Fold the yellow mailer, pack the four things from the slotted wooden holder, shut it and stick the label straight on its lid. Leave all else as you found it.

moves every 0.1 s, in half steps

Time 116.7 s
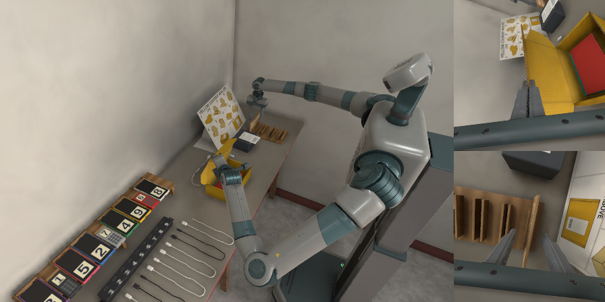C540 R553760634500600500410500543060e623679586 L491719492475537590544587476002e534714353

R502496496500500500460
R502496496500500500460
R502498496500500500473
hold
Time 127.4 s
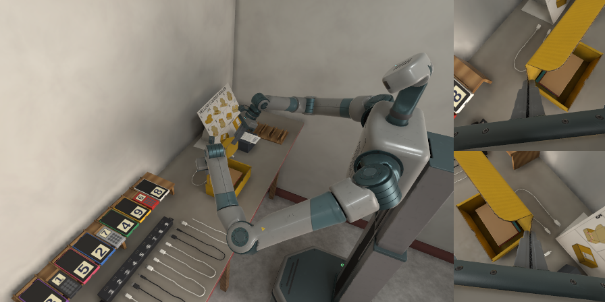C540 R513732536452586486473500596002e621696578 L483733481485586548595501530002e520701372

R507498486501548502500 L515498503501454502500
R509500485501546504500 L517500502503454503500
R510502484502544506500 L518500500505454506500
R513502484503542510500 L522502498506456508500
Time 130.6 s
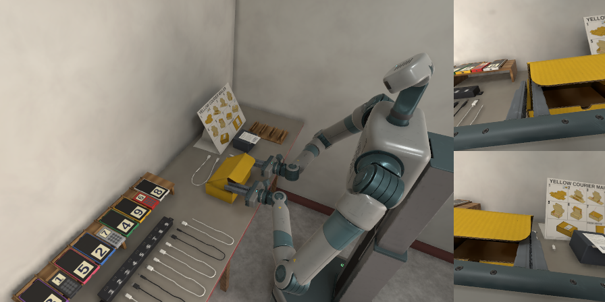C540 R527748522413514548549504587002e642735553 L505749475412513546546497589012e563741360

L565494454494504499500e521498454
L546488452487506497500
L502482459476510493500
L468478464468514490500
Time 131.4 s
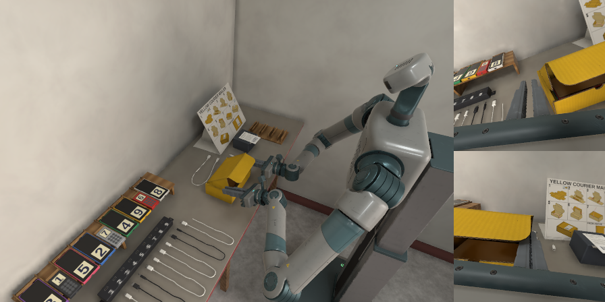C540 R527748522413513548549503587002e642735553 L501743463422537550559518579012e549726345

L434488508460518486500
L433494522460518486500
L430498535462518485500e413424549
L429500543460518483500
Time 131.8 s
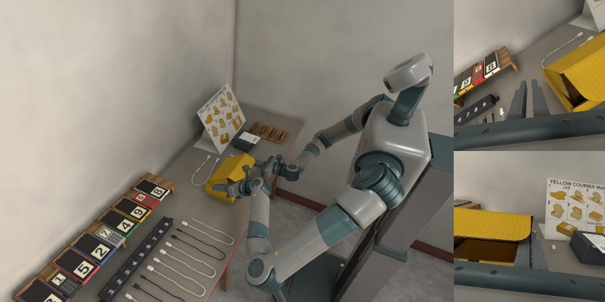C540 R527749522413513548549503587002e642735553 L489743467430554547569530566012e535713349

L427498547460518483500
L430498547460520483500
L431500549462520485500
L437502552463518487500
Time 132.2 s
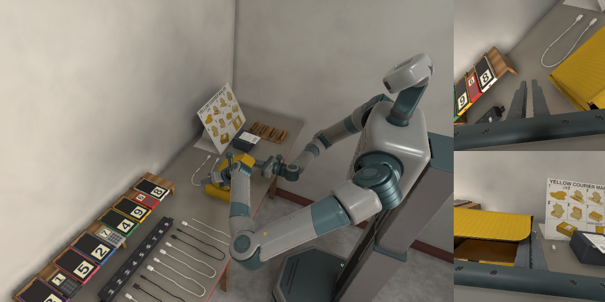C540 R527749522413513548549503587002e642735553 L476743476441570540578538550012e522701362

L453510565464516488500
L470518580467516488500
L492532597470514489500
L510542606473512489500e496482649
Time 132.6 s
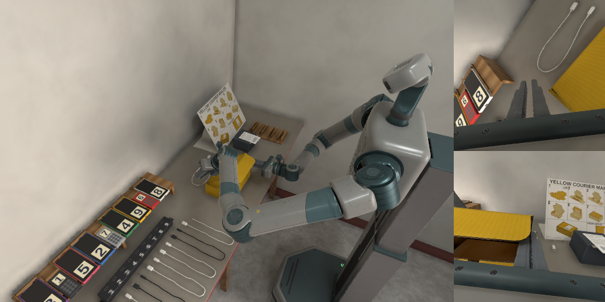C540 R527749522413513548549503587002e642735553 L470747490450581530585540534012e516695382

L524548595478510492500
L533548571483508496500
L542552538490504498500
L543548514
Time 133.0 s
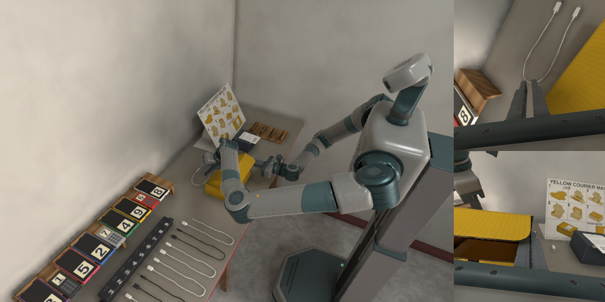C540 R527749522413513548549503587002e642735553 L476756502454585524588540527012e518695400

L534536500
hold
hold
hold
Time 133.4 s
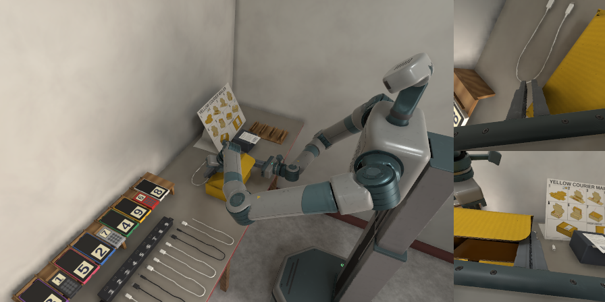C540 R527749522413513548549503587002e642735553 L479759502454586524588539527012e519697401

hold
hold
R500496500500500500510 L502500499501500504488
hold
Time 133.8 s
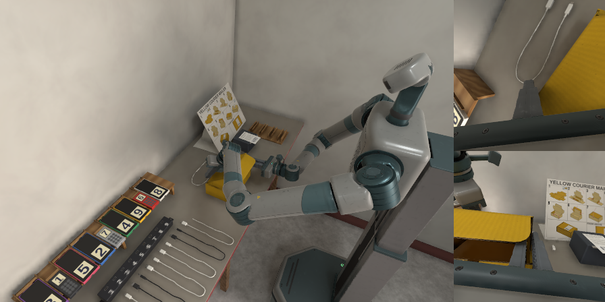C540 R527748522413513548549503587012e642735553 L479759502454586524588539527000e519697401

R502498499
hold
R523498487
R560496466e526512491
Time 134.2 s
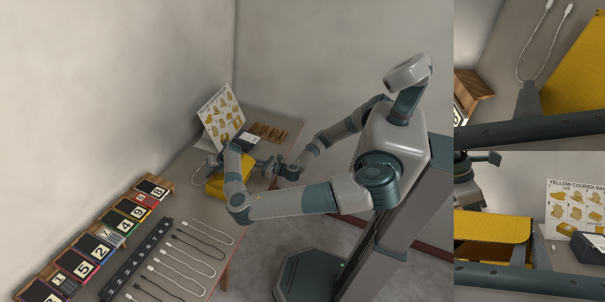C540 R529748521413513548549503587012e642735553 L479760502454586524588540527000e519698401

R595494445e544520484 L503502497
R614492437e553524479 L508506494
R597488425e539530465 L509508492
R558482413503498500500e508534447
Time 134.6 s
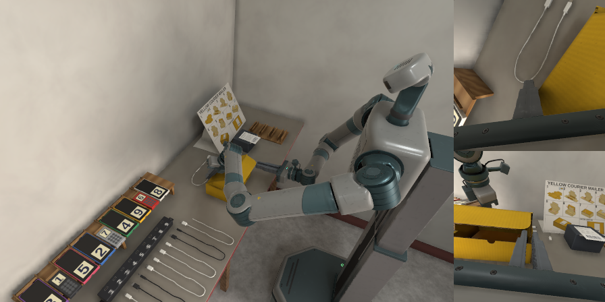C540 R546747510413513548549503587012e651739550 L480761501454585524588540527000e520698400

R513474396502496499500e469536427
R478468386503496497500e440536412
R458468387503496497500e426530408
R447474398503496497500e426522413 L500500497500500500500
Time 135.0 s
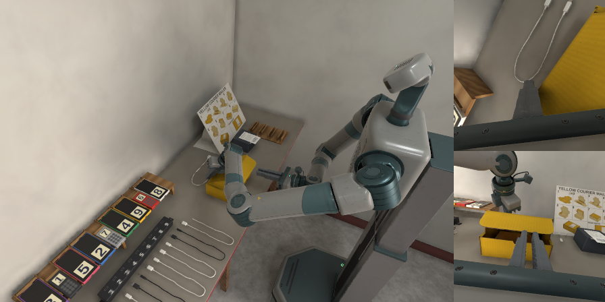C540 R542742492412514546547501588012e644745536 L480761501454585524588540527000e520699400

R441482416e429512426
R437490436e433504438 L502498499
R445496455
R467498476
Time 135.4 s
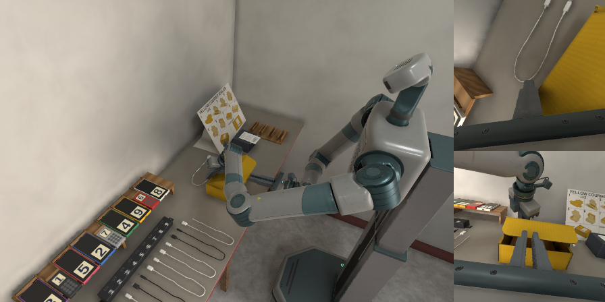C540 R532741481412514546546500589012e632747524 L480761501454586524588540527000e520699400

hold
hold
R503498500
hold
R500500500
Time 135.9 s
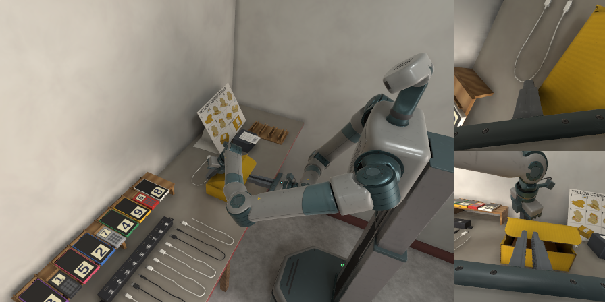C540 R531741481412514545546501589012e631747523 L480761501454586524588540527000e520699400

R489504506
R479512512
R475522513
R476532512
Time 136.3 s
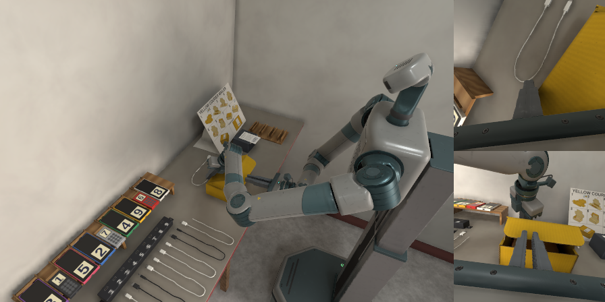C540 R528743482412514545546501589012e631746523 L480761501454586524588540527000e520698400

R476536512
R476536515e490492510
R472532516
R468528518
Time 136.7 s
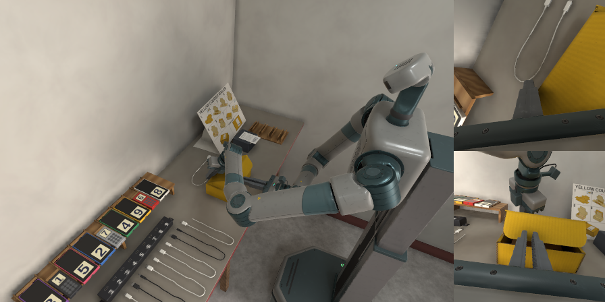C540 R524749484412514545546501589012e630746524 L480761501454585524588540527000e520698400

R464522519
R464518519 L502498499501500502500
L500496500506500511500
R493506504 L498494501511500522500
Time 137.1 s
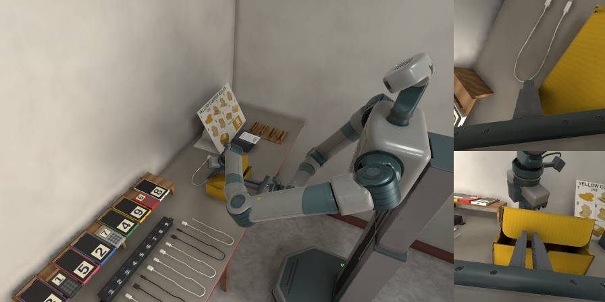C540 R518752487412514545546501589012e628745525 L480761501453585525587541528000e520699400

R504502499 L500492500514500530500
R509498495 L502494499517500533500
R522494489e506502501 L503496500516502536500
R540490485e515506503 L503494500519502539500
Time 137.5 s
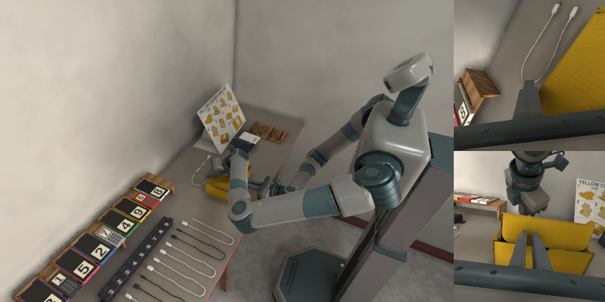C540 R519753487412514545546501589012e629745525 L479759501440574531579552532000e522703395

R560486510e534504526 L503494500520502540500
R576482541e555498553 L503490500520500540500e522540477
R583480566e567490575 L503490500519500539500
R585480575e572484581 L504490502518502537500
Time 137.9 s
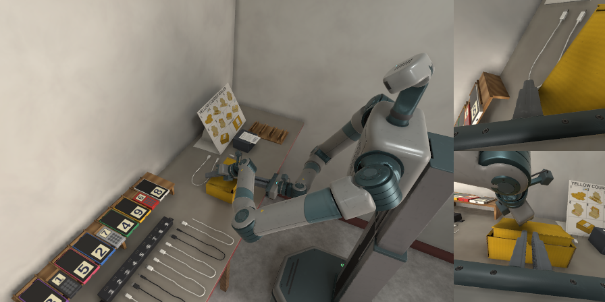C540 R531751491412514545545501589012e636745532 L479758501426555538567564538000e525710391

R586480576e575480581 L506492501515502534500
R580480572e571476576 L504492499514502530500
R558484551e550482552 L504494499509500521500
L503492497
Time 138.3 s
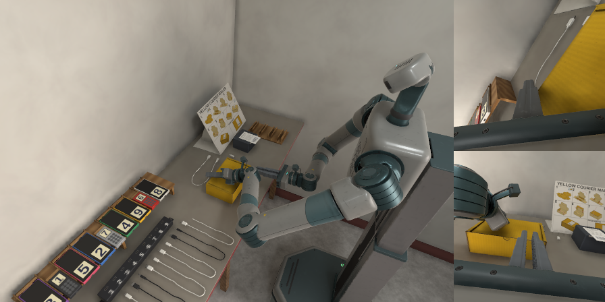C540 R544748504412514545545501589012e649741545 L479756501418539542556571543000e529714389

L500472500502500506500
L497450500
L496448501
hold
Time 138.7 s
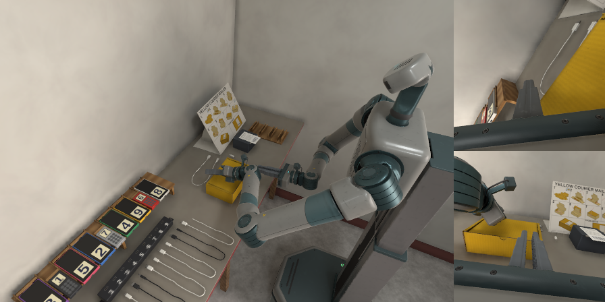C540 R545748505412514545546501589012e650741546 L479750502417537542555571544000e527713389

hold
hold
L500496500
hold
hold
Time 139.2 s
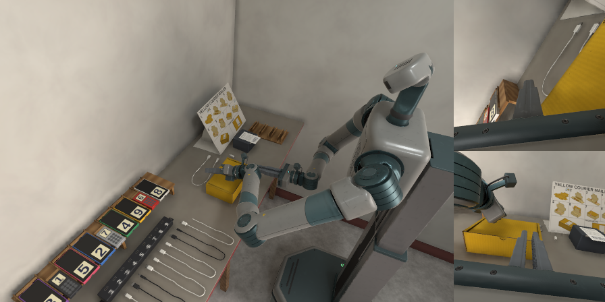C540 R545747505412514545546501589012e650741545 L479749502417537542554572544000e527713389

hold
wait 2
R508496516489504509508 L504490499499500493500
R515492537478510518500 L507482496497502484500
R522490552469514525500 L510474497496502480500
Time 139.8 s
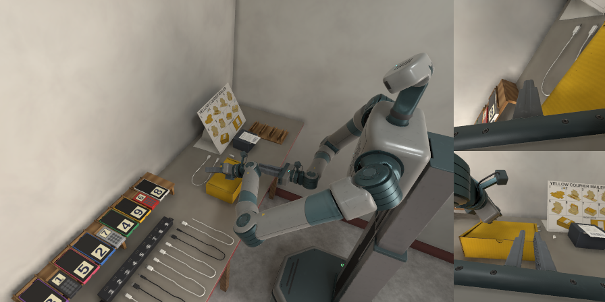C540 R546747508413512547548510587020e652741546 L479748502419541542558569543000e526712389

R526490556466516528500e537494516 L512472495495502478500
R524490558466516528500 L513474497495502478500
R524490558465516526500 L510474497494502477500
R524490558465516526500 L512480495494504477500e477462501
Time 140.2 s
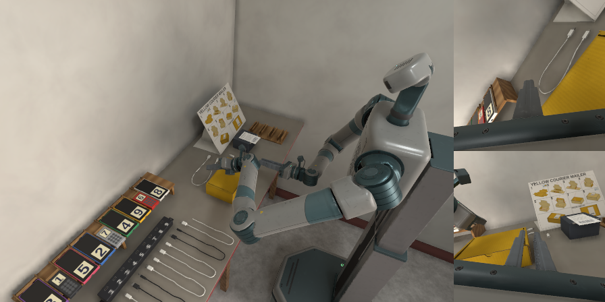C540 R550745518416509553552536577020e658740549 L481744501426553542567562540000e523706388

R524490558468518527500 L512482495494502477500
R526492556468518527500 L512484495495502478500
R523490556468516527500e525494511 L513486497495502478500
R524492558466516528500e524492514 L513490497494504477500
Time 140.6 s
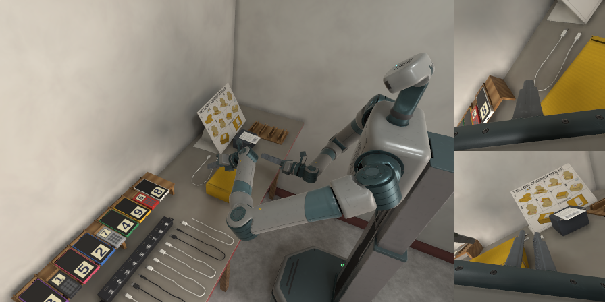C540 R554744528420507559552558563020e664739550 L483741501435564541576554537000e520701388

R523494559466516528500e523492515 L513492497494504477500
R520498559466516528500e523492509 L513492497494502477500
R518502560468516527500e522492508 L515494496494502477500
R514506561468516527500e519492508 L515494496497502477500
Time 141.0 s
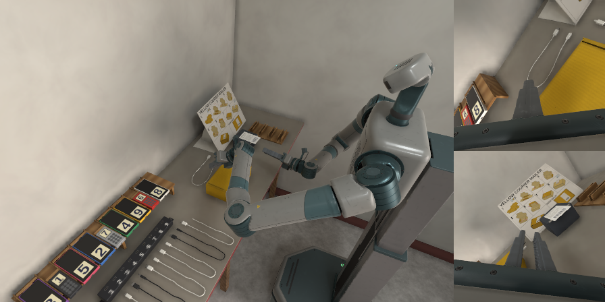C540 R557744539425507565546577544020e669738553 L485740500445573539583544534000e518697389

R513510562468518527500e516494507 L513494494497502477500
R509514565465518526500 L513494494495502478500
R508518566465516526500 L513494494494502477500
R504520567465516526500 L513492497494502477500
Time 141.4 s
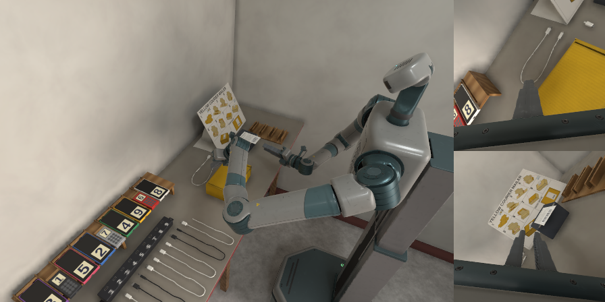C540 R558747550430510571536591523020e672737554 L487740500456581538589533532000e516694389

R501524567468516527500 L513492497494502477500
R499526568468516527500e515508487 L515492496495502478500
R498528567468516527500e524518470 L513494494495502478500
R496528568468516527500e525524458 L515492493497502477500
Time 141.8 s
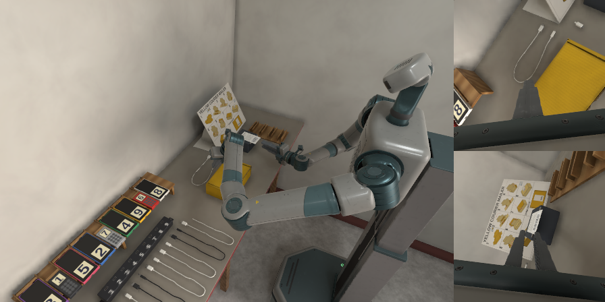C540 R557752562435514575522598501020e675738552 L489739499467588535593522530000e515691390

R494526565471514524500e520526455 L515492496495504478500
R487522563478510518500e510526458 L510492497497502484500
R477518558485506513500e496524464
R469514557492504506500e484516477
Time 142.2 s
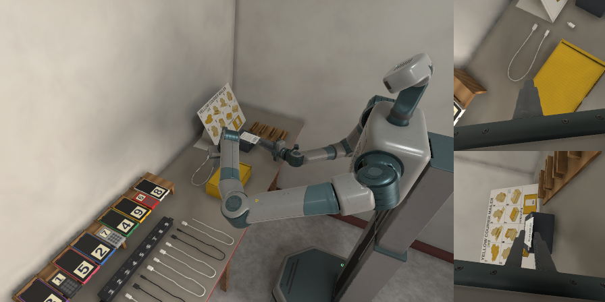C540 R554756573438517577511599487020e678742545 L490738499476591534595515529000e514689392

R467512551e474508490
R476506533e477502498
R487502516e487500500
hold
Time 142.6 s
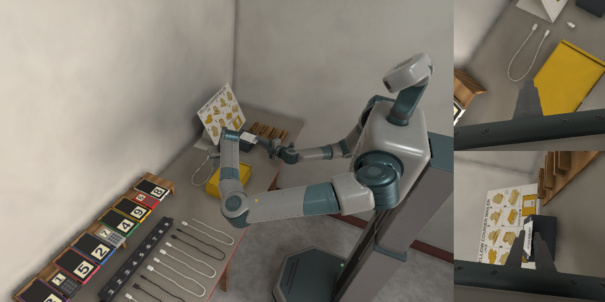C540 R550757579439517577510599486020e675743544 L490738499476591534595515529000e514689392

hold
hold
hold
R500498497500500500480
hold
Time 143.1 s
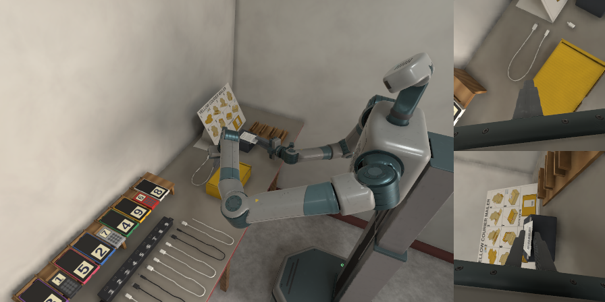C540 R550758579439517577510599486015e675743544 L490738499476591534595515529000e514689392

hold
hold
hold
hold
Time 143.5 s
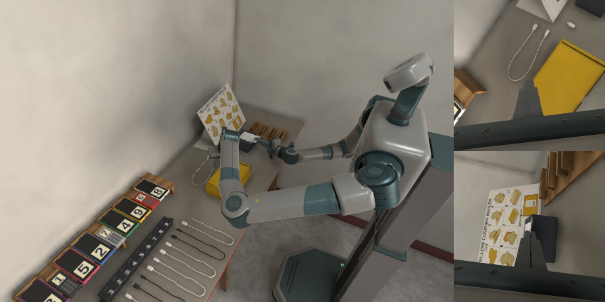C540 R550757579438516577511599489000e675743544 L490738499476591534595515529000e514689392

R503488497e498506491
R502462496e500514474
R501436494e498524457
R498424488e493530441
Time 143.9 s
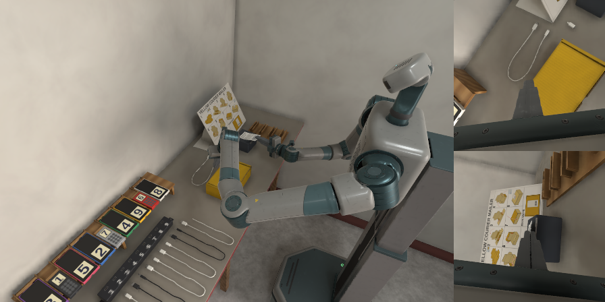C540 R550752579439517577511599487000e675744541 L490738499476591534595515529000e514689392

R492432468498500501500e480540413
R475456435e462546394
R462476404500498500500
R451490385
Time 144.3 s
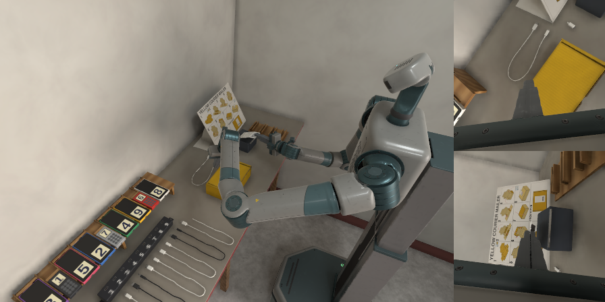C540 R547744570438518577511598486000e671751525 L490738499476591534595515529000e514689392

R448494377501496502500e440526412
R449496376e440520418
R449494376501496502500e442514421
R449494376500496500500e441510419
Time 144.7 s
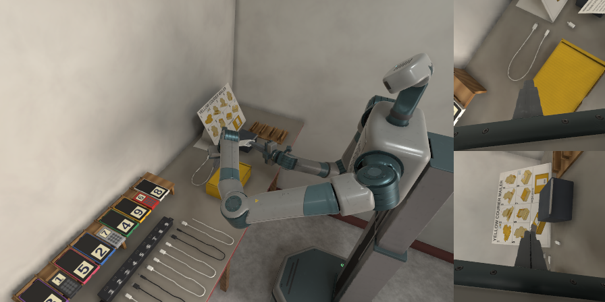C540 R538743549437517576511599487000e661755510 L490738499476591534595515529000e514689392

R449496376500496500500e441506416
R449496376500496500500e442502418
R449496376500496500500e442498418
R449496376e442494421
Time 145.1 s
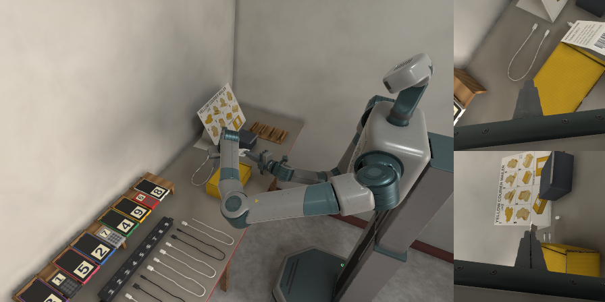C540 R529743528435517574511599487000e652756495 L490738499476591534595515529000e514689392

R449496376498496501500e442490421
R449496376498496501500e441486429
R460496398500496500500e447486455
R475496438
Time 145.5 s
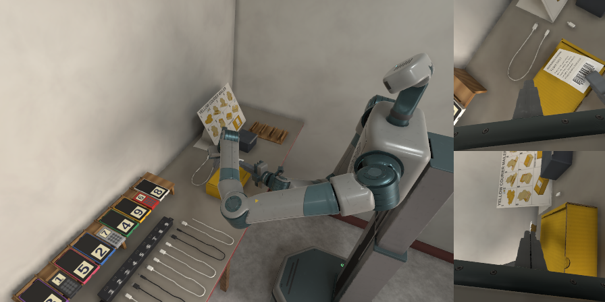C540 R520742507434517573511599487000e642754483 L490738499476591534595515529000e514689392

hold
hold
R504498502
hold
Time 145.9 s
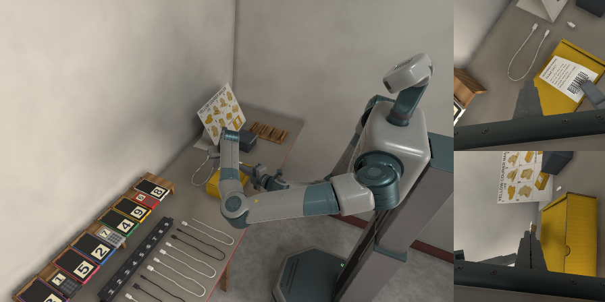C540 R518742504434517573511599487000e641754482 L490738499476591534595515529000e514689392

hold
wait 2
R503498503
hold
hold
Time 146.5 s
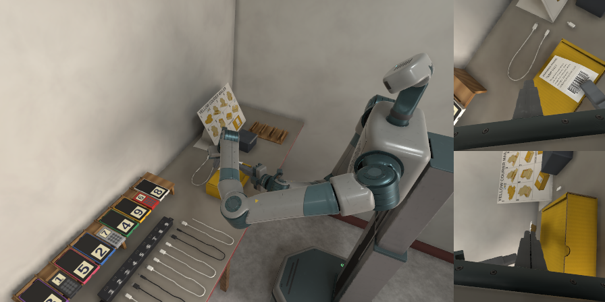C540 R519742504434517573512599487000e641754482 L490738499476591534595515529000e514689392

hold
R503516500 L524510529
R504532499 L544522557500502500500
R509544498 L563534580
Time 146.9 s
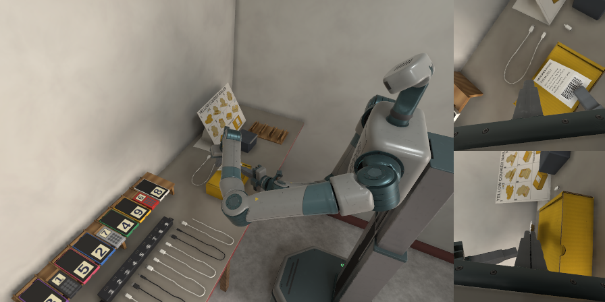C540 R519746504434517573512599487000e641754482 L494741504476591535595514528000e515690395

R512542498 L563536583e521518579
R513542497 L546546558
R513538494 L524558529
R509526495 L508568506
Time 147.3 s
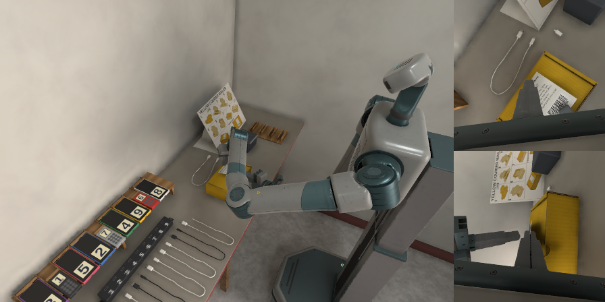C540 R521753504434517573511599487000e644755482 L501749514476591534595515528000e519694405

L504568499
L502548499
hold
hold
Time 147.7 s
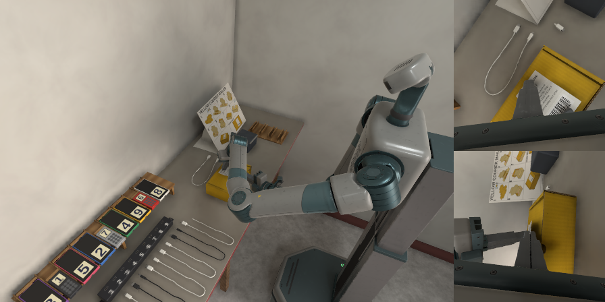C540 R521754503433517573512599487000e645755483 L501756513476591535595515528000e521699405

hold
R503496500498500501510
R503492500498500501508
hold
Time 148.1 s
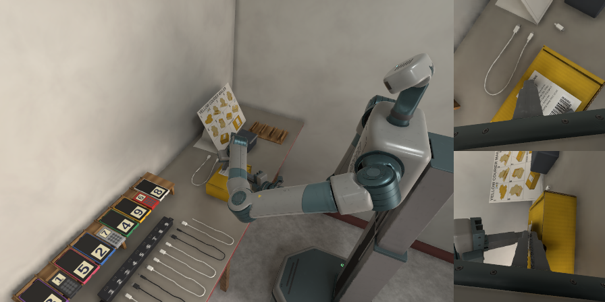C540 R521753503433517573511599487006e645755483 L501756513476591535595515528000e521699405

R506494498
R522492479e511500494
R539488463e524502485
R555480463
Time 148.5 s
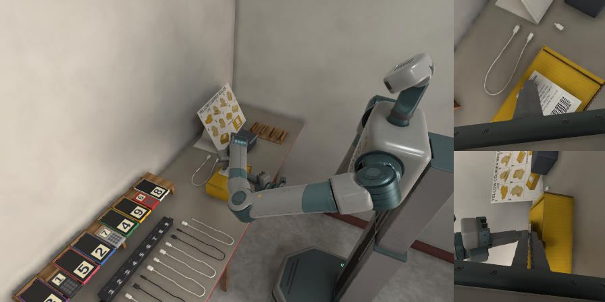C540 R525752499433517572511598487006e647755481 L501756513476591535595514528000e521699405

R562474480 L503502500
R566462523 L501488502
R571454564e558510542 L507474499
R575446594e561508564 L534474485
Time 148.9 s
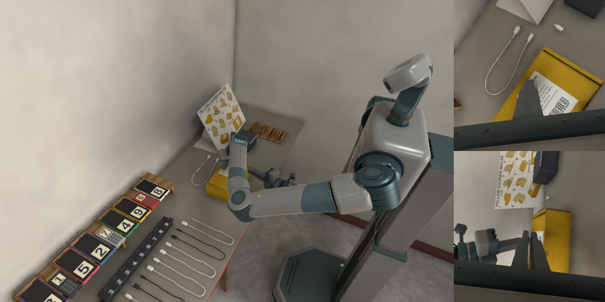C540 R536746504433518572512598486006e656756482 L501754513476591535595514528000e521698405

R577442602e560506572 L561486470
R577442603e558502574 L560512469
R572444596e553498573 L536526481
R549460569 L513524494
